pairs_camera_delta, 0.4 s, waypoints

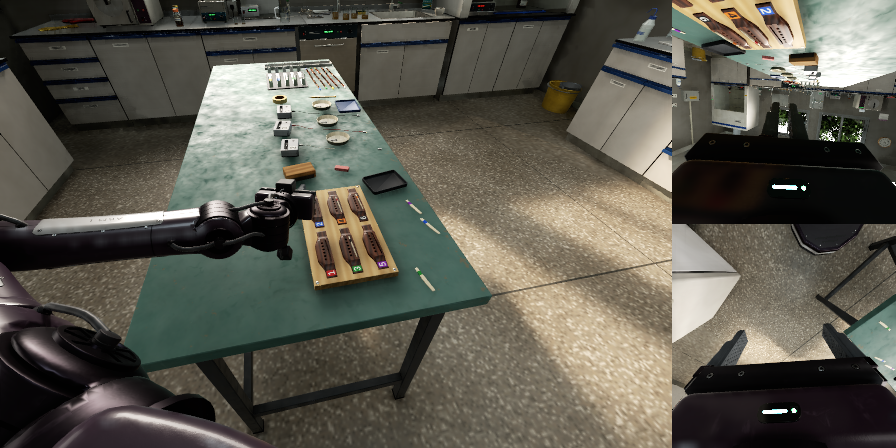R 486 146 251, 0 73 69, -87 -33 35, 110. L -88 -79 666, 11 -40 91, -99 -8 8, 12. Camera 569, 0 -73 -69

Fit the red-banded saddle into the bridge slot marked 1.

R: position x=+1 y=+0 z=+0 | L: position x=+78 y=-16 z=+111 rotation rx=-17.9 ry=-11.3 rz=-10.8
